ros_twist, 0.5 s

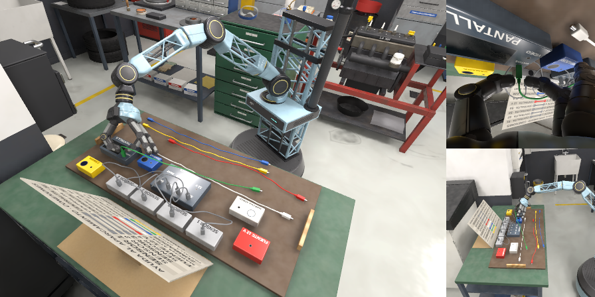R 998 169 72, 37 60 -71, -81 58 6, 16, tips 0 -22 158, 30 109 169, 0 17 161, -30 104 172. Base. Camera 1082 889 704, -44 -58 -68, -83 56 5

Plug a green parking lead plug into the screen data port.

twist: {linear: {x: 0.000, y: 0.002, z: 0.002}, angular: {x: 0.00, y: 0.00, z: 0.00}}
gripper: {position: 0.015}
thumb: {thumb_x: 0.000, thumb_y: 0.009, thumb_z: 0.001}
index: {index_x: 0.000, index_y: 0.019, index_z: -0.015}
middle: {middle_x: 0.000, middle_y: -0.006, middle_z: 0.000}
ring: {ring_x: 0.000, ring_y: 0.023, ring_z: -0.018}
cmd_vel: {linear: {x: 0.000, y: 0.000}, angular: {z: 0.000}}
